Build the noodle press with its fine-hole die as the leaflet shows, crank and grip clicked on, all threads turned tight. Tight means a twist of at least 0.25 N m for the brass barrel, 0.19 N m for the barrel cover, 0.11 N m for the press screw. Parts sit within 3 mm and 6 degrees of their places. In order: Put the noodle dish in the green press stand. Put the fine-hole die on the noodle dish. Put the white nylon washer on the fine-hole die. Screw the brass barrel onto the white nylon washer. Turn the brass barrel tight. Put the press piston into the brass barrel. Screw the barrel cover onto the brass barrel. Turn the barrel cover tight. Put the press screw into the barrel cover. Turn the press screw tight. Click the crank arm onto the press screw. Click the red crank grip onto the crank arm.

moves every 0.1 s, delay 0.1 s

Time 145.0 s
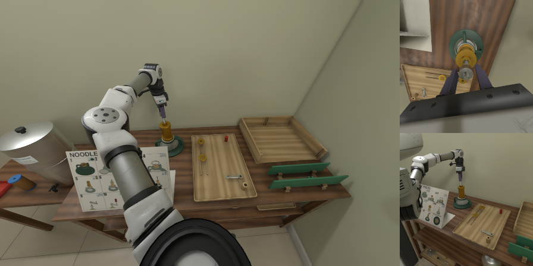C543 R448606405500600500447500585040e444551315

hold
hold
R500500500500500500483
hold
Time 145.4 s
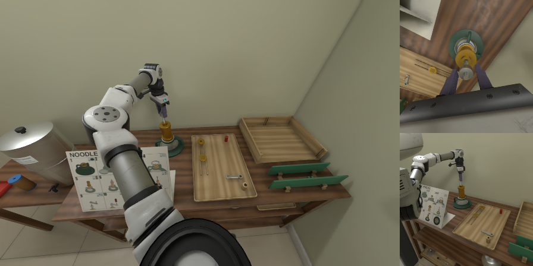C543 R448607405500600500430500571040e444550315

hold
hold
hold
hold
R500500500500523500493
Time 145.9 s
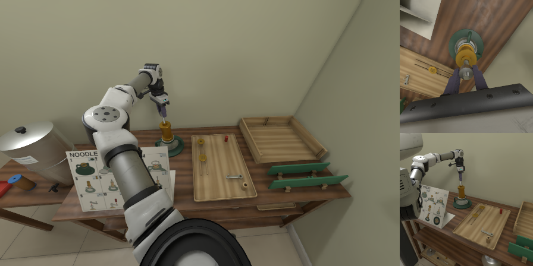C543 R448607405500600500430500571029e444550315

R500501500500547500504
R500501500500559500500
R499501500500559500500
R499501501500559500500
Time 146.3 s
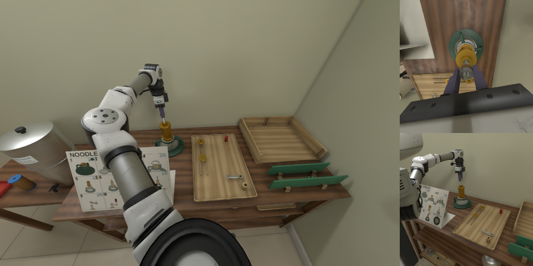C543 R448607405500600500495500600029e443552315

R499501501500558500500
R499501501500558500500
R499501501500559500500
R499501501500559501500
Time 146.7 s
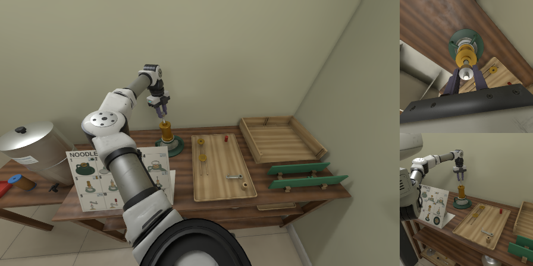C543 R448607405500600500562500578029e442554315

R499501501500559501500
R500501502500559501500
R500501502500559500500
R500501502500559500500
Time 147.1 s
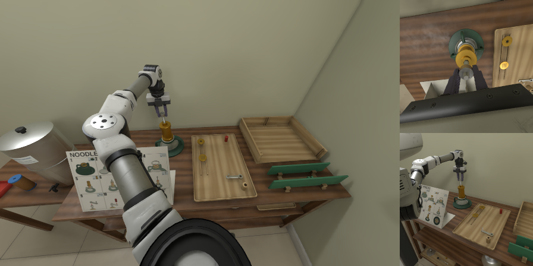C543 R448608405500600500600500496029e442556316

R500501502500559500500
R500502502500559500500
R501502501500559500500
R501502501500559500500
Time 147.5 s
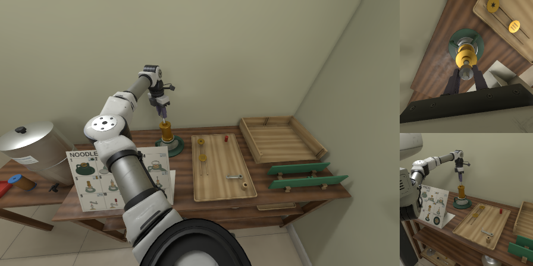C543 R448608405500600500572500430029e442557316

R501502501500559500500
R501502501500559500500
R501502501500559500500
R501502501500559500500
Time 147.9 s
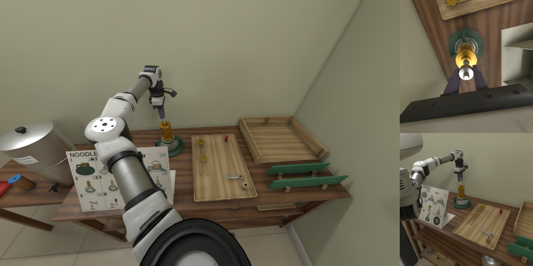C543 R448608405500600500497500400029e442558316

R501502500500559500500
R501502500500559500500
R501502500500559500500
R501502500500559500500
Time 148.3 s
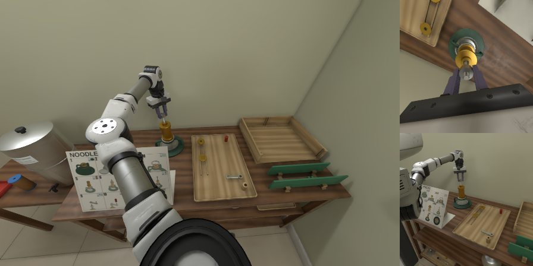C543 R448609405500600500424500435029e441560316

R501502500500556500500
R501501500500536500500
R501501500500515500500
hold
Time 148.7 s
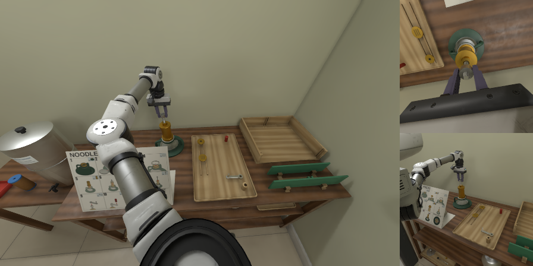C543 R448609405500600500400500492029e441560316

hold
R500501500500500500511
hold
hold
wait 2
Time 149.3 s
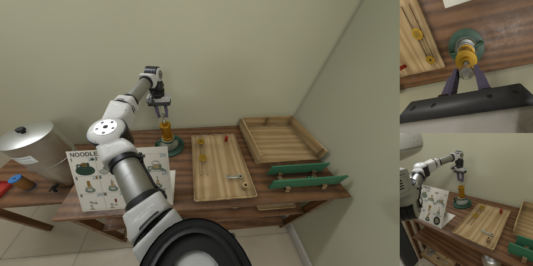C543 R448609405500600500400500493040e441561316

hold
R500500500500496500500
R500500500500476500500
R500500500500455500500
R500499500500444500500
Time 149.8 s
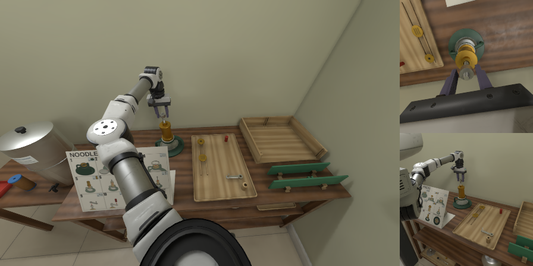C543 R448609405500600500402500481040e441560316

R500499500500442500500
R500500500500441500500
R500500500500441500500
R500500500500441500500
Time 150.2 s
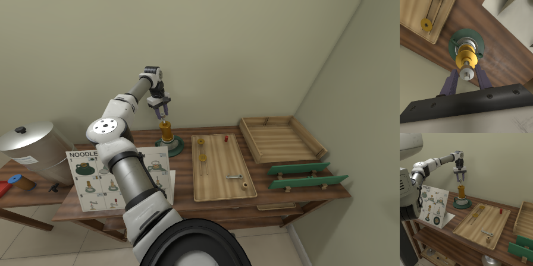C543 R448609405500600500455500411040e442559316

R500499500500441500500
R500500500500441500500
R500500500501441500500
R500500500501441500500
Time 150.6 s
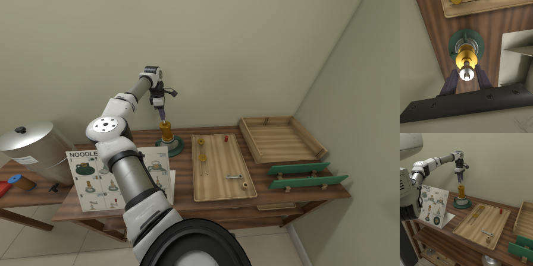C543 R448609405500600500536500407040e442558316

R500500500500441500500
R500500500500441500500
R500500500500442500500
R500499500500442500500
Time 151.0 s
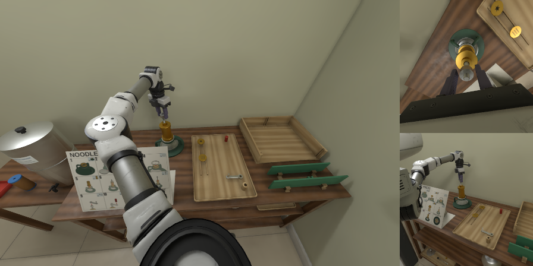C543 R448609405500600500593500464040e442557316

R500500500500441500500
R500500500500441500500
R500500500501441500500
R500500500501441500500
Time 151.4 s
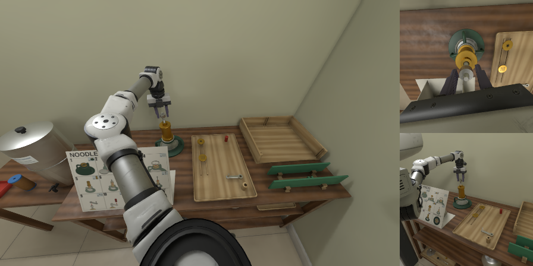C543 R448609405500600499594500535040e442556316

R500500500500441500500
R500500500500441500500
R500499500500441500500
R500500500500441500500
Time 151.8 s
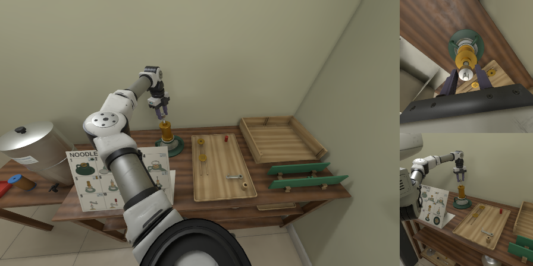C543 R448609405500600500527500596040e443554315

R500500500500441500500
R500500500500442500500
R500499500500445500500
R500499500501464500500
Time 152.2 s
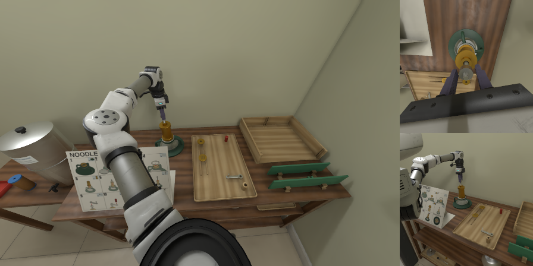C543 R448609405500600500447500585040e443552315

hold
R500501500500498500500
R500500500500500500483
hold
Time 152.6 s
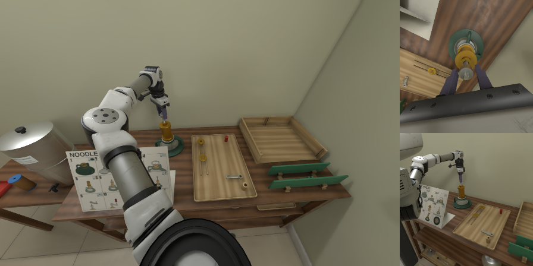C543 R448609405500600500430500571040e443551315

hold
hold
hold
hold
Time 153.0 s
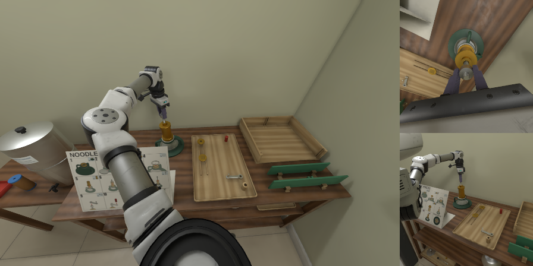C543 R448609405500600500430500571029e443551315

R500500501500500500493
R500500501500500500504
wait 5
R500503501500508500500
R500505501500519500500
R500506501500535500500
R500506501499549500500
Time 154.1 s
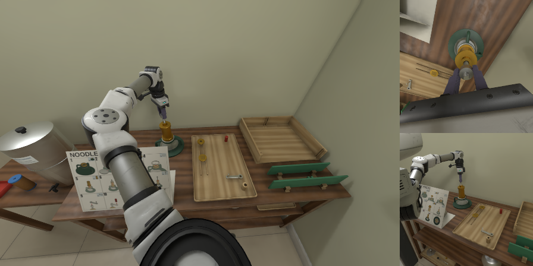C543 R448609405500600500443500582029e443552316

R500507501499556500500
R500507501500558500500
R500507501500558500500
R500507501500558500500
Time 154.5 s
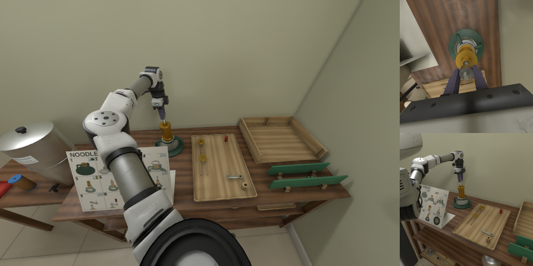C543 R448609405500600500517500599029e442554316

R500507501500558500500
R500507501500558500500
R500507501500558500500
R500507501500558500500
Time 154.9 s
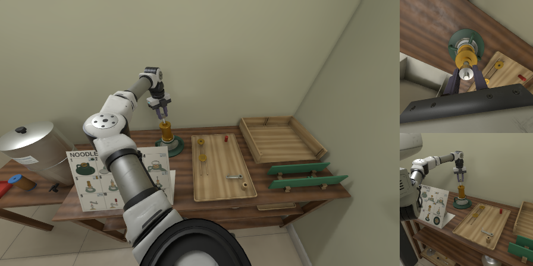C543 R448610405500600500577500564029e442556316

R500507501500559500500
R500507501500559500500
R500507501500558500500
R500507501500558500500
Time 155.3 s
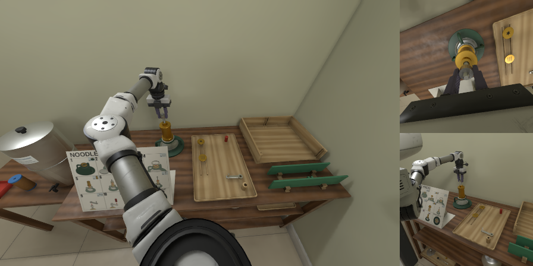C543 R448610405500600500597500478029e441558316

R500507501500558500500
R500507501500558500500
R500507501500558500500
R501507501500558500500
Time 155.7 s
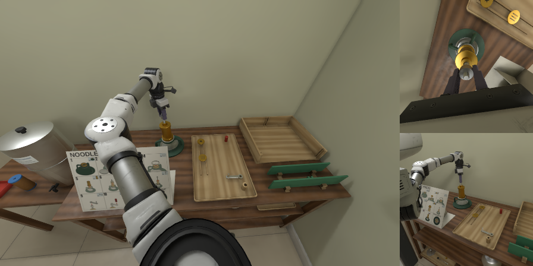C543 R448610405500600500551500414029e441559316

R501507501500558500500
R501507501500558500500
R501507501500559500500
R501507501500559500500
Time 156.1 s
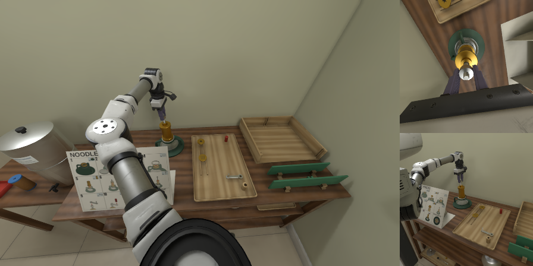C543 R448611405500600500483500401029e441560316

R501506500500559500500
R501506500500559500500
R500505500500559500500
R500504500500555500500
